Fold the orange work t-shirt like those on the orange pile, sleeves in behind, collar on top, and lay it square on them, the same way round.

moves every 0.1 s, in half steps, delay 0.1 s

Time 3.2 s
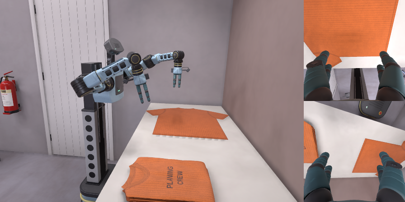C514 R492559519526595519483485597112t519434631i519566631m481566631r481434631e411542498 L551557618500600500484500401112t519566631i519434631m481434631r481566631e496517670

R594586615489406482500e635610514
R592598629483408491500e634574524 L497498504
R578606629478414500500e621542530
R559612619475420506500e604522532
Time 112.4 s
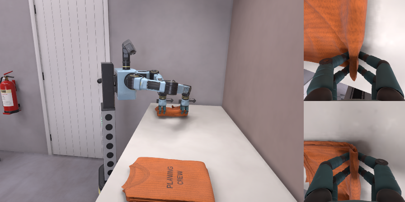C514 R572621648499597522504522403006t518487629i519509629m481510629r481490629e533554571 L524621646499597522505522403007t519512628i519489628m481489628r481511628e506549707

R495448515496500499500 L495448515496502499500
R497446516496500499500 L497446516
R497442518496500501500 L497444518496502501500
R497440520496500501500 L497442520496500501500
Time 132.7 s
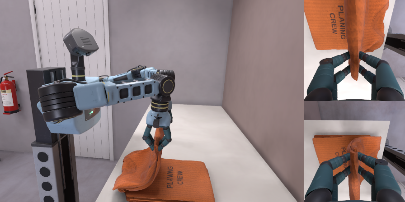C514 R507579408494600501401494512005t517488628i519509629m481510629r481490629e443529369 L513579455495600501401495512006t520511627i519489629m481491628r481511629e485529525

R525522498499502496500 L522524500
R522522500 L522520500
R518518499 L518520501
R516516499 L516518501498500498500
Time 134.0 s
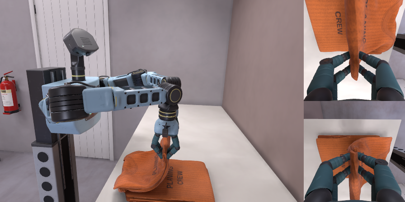C514 R514586407497600501401497513005t517488628i519509629m481510629r481490629e448530371 L520586454497600500401496513006t520511627i519489629m481491628r481511629e485534521

L495498503
R495498503 L493498503 B501500500
R491498503 L491498505 B503500500
R487498504 L489498504500500500500 B505500499
R485500504 L485500506 B506500499
R483500505 L481500507 B508500499
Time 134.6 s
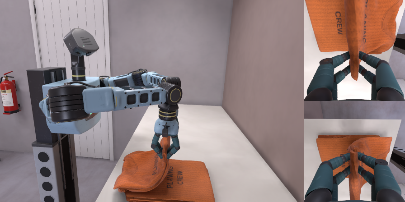C514 R514586407497600501401497513005t517488628i519509629m481510629r481490629e448531370 L520586454497600500401497513006t520511627i519489629m481491628r481511629e487534522

R477498506 L474498508 B509500499
R474498508 L472498510 B511500499
R470498509 L470498509 B512500499
R468498511 L466498509500500500500 B513500499
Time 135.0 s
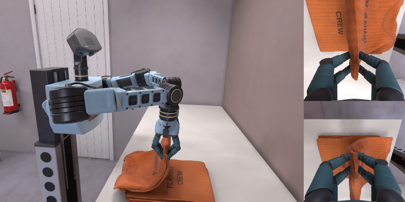C514 R515586407497600501401497513005t517488628i519509629m481510629r481490629e450531369 L521586454497600501401497513006t520511627i519489629m481491628r481511629e491533524

R464498510 L464498510 B514499498
R462498510500500500500 L460498512 B515499498
R460498510 L458498511e500486522 B516500498
R458498509500498502500 L456500511 B517500498
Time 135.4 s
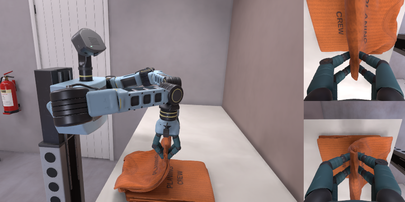C514 R515586407497600501401497513005t517488628i519509629m481510629r481490629e452532366 L521586454497600501401497513006t520511627i519489629m481491628r481511629e497532526

R457498513 L453498513500500502500 B517500498
R455498513 L453498513 B518500498
R454498511 L453498513500498500500 B518500498
R454498511500500500500 L453498514 B518499498
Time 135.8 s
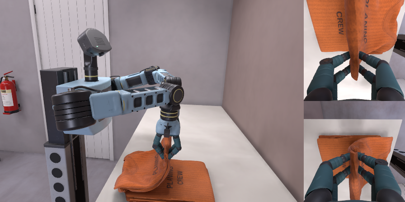C514 R516586407497600500401496513005t517488628i519509629m481510629r481490629e455533362 L521586454497600501401497513006t520511627i519489629m481491628r481511629e506529528

R456498511 L453500513 B517499499
R456498511 L453498513 B517500499
R455498513500500500500 L453498513 B517500498
R457498513e477502492 L457498513 B516500498
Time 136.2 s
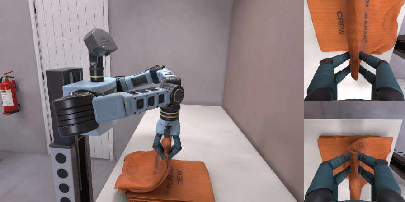C514 R516586407497600501401497513005t517488628i519509629m481510629r481490629e457534360 L522586454497600501401497513006t520511627i519489629m481491628r481511629e512528529

R460498512 L458500511500500502500 B515500498
R462498508 L460500510 B514500498
R464498510 L462498510 B513499498
R468500509500500502500 L466498511 B512499499
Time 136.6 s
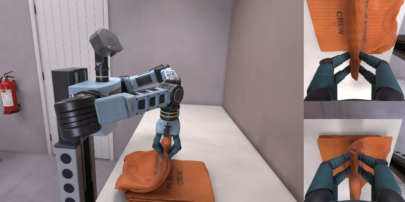C514 R515586407497600501401497513005t517488628i519509629m481510629r481490629e459535357 L521586454497600500401497513006t520511627i519489629m481491628r481511629e520527530

R470498507 L468498509500500500500 B511500499
R472498508 L472498508 B510500499
R476498508500500500500 L476498508 B508500499
R481498507 L481498507 B506500500
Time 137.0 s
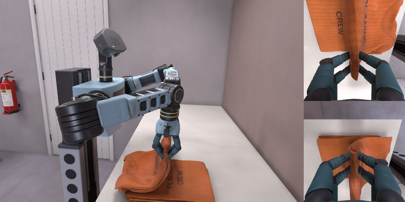C514 R515586407496600500401496513005t517488628i519509629m481510629r481490629e461536356 L521586454496600500401496513006t520511627i519489629m481491628r481511629e524526530

R485498504 L483498505 B505500500
R489498504500500500500
hold
L495500503
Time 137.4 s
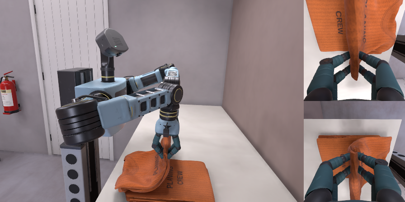C514 R515586407497600501401496513005t517488628i519509629m481510629r481490629e461537355 L521586454497600500401496513006t520511627i519489629m481491628r481511629e525526530

R495498503
hold
hold
hold
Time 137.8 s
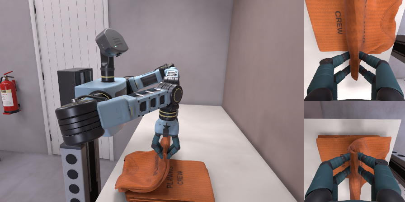C514 R514586407496600501401496512005t517488628i519509629m481510629r481490629e461537355 L520586454496600501401496513006t520511627i519489629m481491628r481511629e525526530

R502502500 L502502502
R506506501500500502500 L506506501500500502500
R510510500 L512510500
R514512498499500504500 L516514501499500504500
R518516499 L518516499
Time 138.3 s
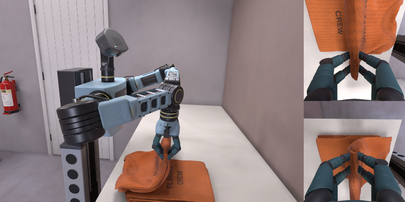C514 R515587407496600501401496512005t517488628i519509629m481510629r481490629e462537355 L521587454496600501401496512006t520511627i519489629m481491628r481511629e525527530

R521518497499502504500 L520520499501502504500
R523522498501502504500 L523522498501502504500
R525524496501502506500 L527524498501502506500
R529526497501500506500 L529526497501502506500
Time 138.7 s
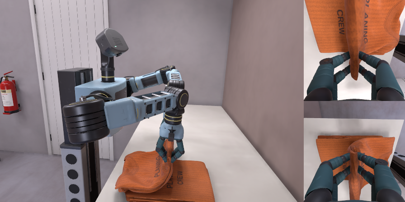C514 R519590406493600501401493512005t517488628i519509629m481510629r481490629e465536356 L525590453493600501401493513006t520511627i519489629m481491628r481511629e526530529

R531526497501500506500 L531526497501500508500
R531528497501500506500 L531528497
R531528497501502506500 L533530497499500508500
R533530497501502508500 L533530497499502508500
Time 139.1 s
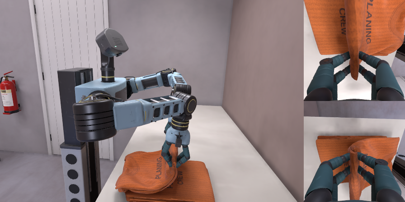C514 R524594406489599502401489512005t517488628i519509629m481510629r481490629e470536358 L530594453489599502401489512006t520511628i519489629m481491628r481512629e527534527

R533530497 L533530497501502508500
R533530497501500508500 L533530497501502508500
R533530497501500508500 L533532497501500508500
R533530497501500508500 L533530499501500508500
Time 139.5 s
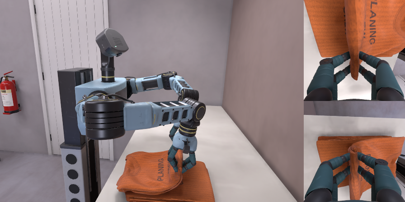C514 R528598405485599502402485512005t517488628i519509629m481510629r481490629e474536360 L534598452485599502402485513006t520511628i519489629m481491628r481512629e527537526

R531530499499500506500 L531530499
R529528499499502506500 L529528499501502506500
R527526498501502506500 L527526498499502506500
R525522498501502506500 L524524500499502506500
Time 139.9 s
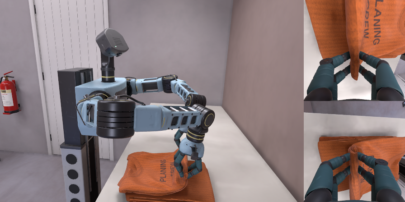C514 R533603404481598502403481512005t517488628i519509629m481510629r481490629e480537362 L539603451481598503403481512006t520511628i519490628m481491628r481512629e528541523

R522520500501500506500 L522522500499500506500
R518518499r500535474e529500519 L518520501501500506500
R516514501499500504500 L514514500
R510510500 L508510501
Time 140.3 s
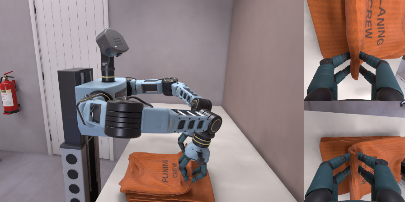C514 R537607404477597503404477512005t517488628i519509629m481510629r481490629e485537365 L544607451477597503404477512006t520511628i519490628m481491628r481512629e527545520

hold
Lr500463474
hold
L500498502
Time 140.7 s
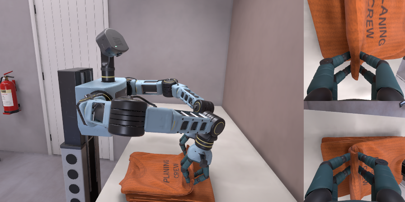C514 R539608404476597503404476512005t517488628i519509629m481510629r481490629e486537366 L544608451476597503404476512006t520511628i519490628m481491628r481512629e527546519

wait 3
R500500502 L500500502
R504502501500500502500 L504504503500500502500
R508506501 L508508501
R510510500499500504500 L510510502499500504500
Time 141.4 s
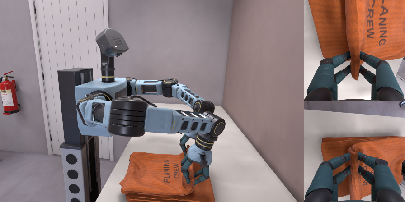C514 R539609404476597503404476512005t517488628i519509629m481510629r481490629e486537366 L545609451476597503404476512006t520511628i519490628m481491628r481512629e527546519

R512512500 L512512500499500504500
R514512500499502504500 L514514500499500504500
R516514501501502504500 L516514501499502504500
R516514501 L516516501499502504500
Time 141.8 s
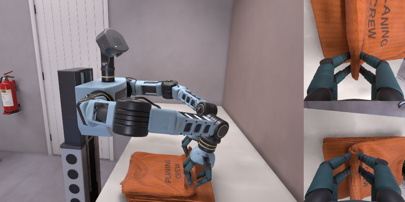C514 R541611403474596503404474512005t517488628i519510629m481510629r481490629e489538368 L547611450474596503404474512006t520511628i519490628m481491628r481512629e526548517

R518516499501500504500 L516514501501502504500
R516514499499500504500 L516516501501500504500
R516514501499500504500 L514514498501500504500
R514512500 L514512500
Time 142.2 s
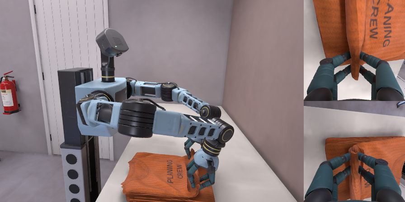C514 R544613403471596504405471512005t517488628i519510629m481511629r481490629e492540370 L550613450471596504405471512006t520511628i519490628m481491628r481512629e525550513

R512510500500500502500 L512510502
R510508500500500502500 L508508501500500502500
L506506503
L502502502
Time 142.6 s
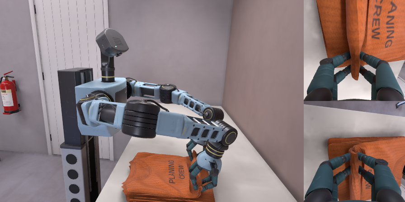C514 R546615403470595504405470512005t517488628i519510629m481511629r481490629e494541372 L552615450470595504405470512006t520511628i519490628m481491628r481512629e524552509

hold
hold
R498500502
hold
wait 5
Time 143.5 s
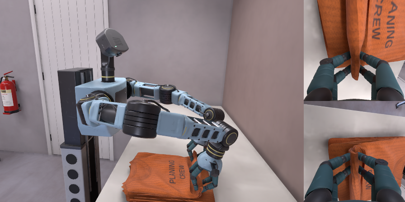C514 R546615403470595504405469512006t517488628i519510629m481511629r481490629e495541373 L552615450470595504406469512006t519512628i519490629m481491628r481512630e523553508

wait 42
Rt501521489i500467477m500467477r500533477 Lt499480489i500533478m500531479r500465476
Rt501511495i500480489m500480489r500520489 Lt499489496i500520490m500518491r500478489
Rt501498501i500500499m500500499r500500499 Lt499502502i500499500m500498501r500498499
Rt501493503i500510502m500509502r500491502 Lt499508503i500491503m500490503r500507502
Rt501492503i500510502m500510502r500490502 Lt499508502i500490502m500490502r500508501
Rt501494502i500509502m500509502r500491502 Lt500506501i500492501m500491501r500507501
Rt501496501i500504501m500504501r500496501 Li500496501m500495501r500505501
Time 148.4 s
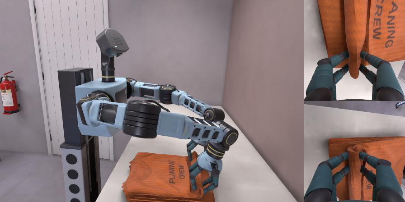C514 R546615403470595504406469512022t518480631i519518631m481519631r481481631e495541373 L552615450469595504406469512023t518520631i519481631m481481631r481519631e523553508

Rt500499500i500501500m500501500r500499500 Lt500499500i500499500m500499500r500501500
Rt500499500i500501500m500501500r500499500 Lt500501500i500499500m500499500r500502500
R500498502500500498500 L498498502498500498500r500501500
R502496502499500496500t500497500i500504500m500503500r500497500 L500498502499500496500t500504500i500497500m500497500r500503500
R502494502499500494500m500503500r500497500 L502496502499500494500
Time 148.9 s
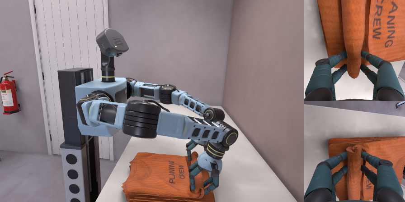C514 R546615403470595504405470512028t519478632i519521632m481522631r481478631e494541372 L552615450470595504405470512028t518522631i519478631m481478631r481522631e523553509

R504494503499500492500t500496500i500505500m500505500r500495500 L504494503499500492500t500505500i500495500m500496500r500505500
R504492501499500492500 L504492503498500489500
R506492501498500488500t500496500i500505500m500505500r500495500 L506492503498500488500t500505500i500495500m500495500r500505500
R508492499498500486500 L508492503496500485500t500503500
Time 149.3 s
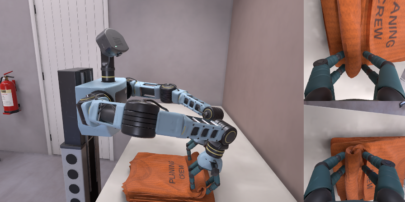C514 R547614402475597503404474512038t519473632i519527632m481527631r481473631e493540372 L553614449475597503404475512039t518528631i519473631m481473631r481527631e524551511

R512492500497500481500t500495500i500505500m500505500r500495500 L510492502497500483500t500504500i500495500m500495500r500505500
R514492500497500481500 L514492500497500481500t500503500
R516490501497500479500t500495500i500505500m500505500r500495500 L516492499497500479500t500505500i500495500m500495500r500505500
R518490499498500477500 L518492499498500477500
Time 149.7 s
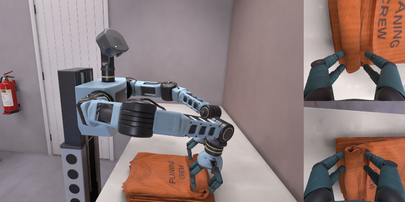C514 R550614402483598502402483512047t519468632i519531632m481531631r481469631e492540370 L555614449483598502402482513047t518531631i519468631m481469631r481531631e525549513

R521488497496500475500t500495500i500505500m500505500r500495500 L520488499498500477500t500505500i500495500m500495500r500505500
R523486498496500475500 L522486500496500475500
R522482500496500475500t500495500i500505500m500505500r500495500 L522482500496500477500t500505500i500495500m500495500r500505500
R522476500497500479500 L522476500495500479500m500496500
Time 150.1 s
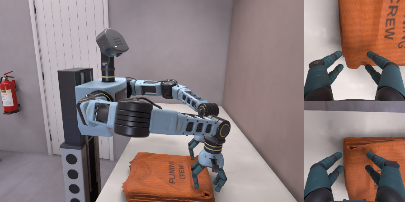C514 R553612402495600500401495512057t519463632i519536632m481536631r481464631e489539368 L559612449495600501401495513057t518537631i519464631m481464631r481536631e526547515

R520468499499500484500t500495500i500505500m500506500r500495500 L520468501497500483500t500505500i500495500m500494500r500505500
R516460499498500488500 L516460501498500488500t500503500m500496500
R512452500t500496500i500506500m500506500r500495500 L512452500499500492500t500504500i500495500m500495500r500506500
R508444501r500496500 L506444501t500503500
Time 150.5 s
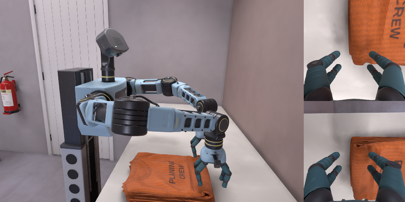C514 R557608401504600499401504512067t519458632i519541632m481541631r481459631e488537367 L563608448504600499401504513067t518542631i519459631m481459631r481541631e526543517

R504448503 L504448503
R502462502 L500462502
hold
hold
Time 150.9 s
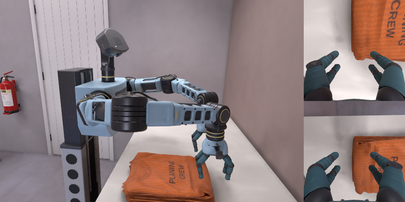C514 R558600401505600499401505512072t519456632i519545632m481545632r481456631e487535367 L564600448505600499401505513072t518544631i519456631m481456631r481544631e526540517

hold
hold
R493490503t500493500i500506500m500506500r500494500e498490502 L495490505t500505500i500494500m500494500r500505500
R489480504t500482500i500518500m500518500r500482500 L490480509t500517500i500482500m500482500r500517500
R485468504t500482500i500520500m500520500r500479500 L488468510t500520500i500479500m500479500r500521500
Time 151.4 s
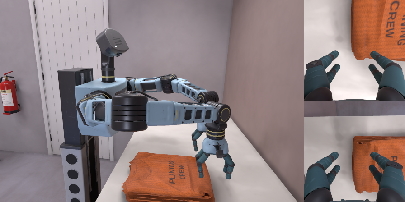C514 R558600401505600499401505512075t519454632i519546632m481546632r481455631e487535368 L564600448505600500401505513075t518545631i519455631m481455631r481546631e525539517

R483460505t500486499i500515499m500515499 L484462512i500484499r500516499
R481454507 L482456513t500507499e498472514
R479450507 L479452517
R474448508502500502500 L475450518500500502500
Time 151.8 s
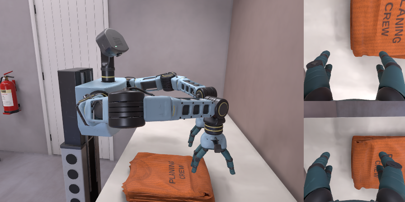C514 R556595402505600499401505512112t519435631i519565631m481565631r481434631e485532367 L562595449505600499401505513112t518565631i519435631m481435631r481565631e526536519

R472446508 L474446520
R468444511 L470444521
R466444511500500502500 L468444523502500502500
R464446512 L465444525
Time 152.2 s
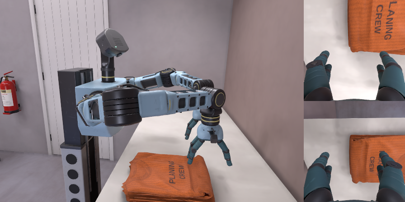C514 R552587402505600500401505512112t519434631i519566631m481566631r481434631e482530366 L558587452505600499401505513112t518566631i519434631m481434631r481566631e525531523

R460446512499500504500 L463446526
R457446513 L461446528500500502500
R455446515 L459448530
R453448516 L456448531499500504500
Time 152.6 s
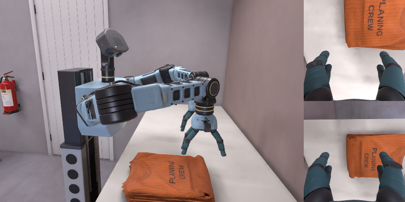C514 R546579404504600500401504512112t519434631i519566631m481566631r481434631e479528364 L553579455504600500401504513112t518566631i519434631m481434631r481566631e525526528

R448448518500500502500e477482494 L454450533
R448450518 L454450533
R446452519 L452452535502500502500
R446454519499500504500 L452454535502500502500
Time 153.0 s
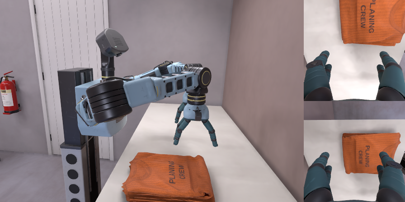C514 R539571406503600500401503513112t519434631i519566631m481566631r481434631e475526363 L547571460503600499401503513112t518566631i519434631m481434631r481566631e524522534

R444456521 L450456534
R444460519 L450460534
R446462519502500502500 L452462535502500502500
R446466519 L452466533
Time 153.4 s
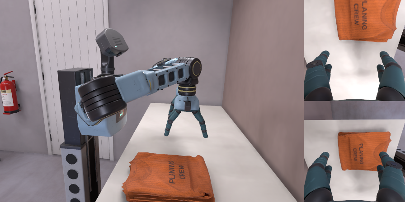C514 R531564409502600499401502513112t519434631i519566631m481566631r481434631e471525362 L539564465502600500401502513112t518566631i519434631m481434631r481566631e522519539

R450468520502500502500 L456468531e487482530
R450474520 L459472530499500504500e487482528
R454476519 L461476528e488486526
R459480517500500502500 L463480526
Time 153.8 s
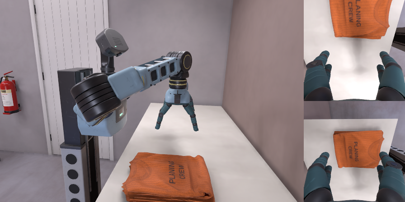C514 R522559412501600500401501513112t519434631i519566631m481566631r481434631e468524361 L532559470501600500401501513112t518566631i519434631m481434631r481566631e520515545

R463482514 L468484523
R474488510500500502500 L477488516
hold
hold
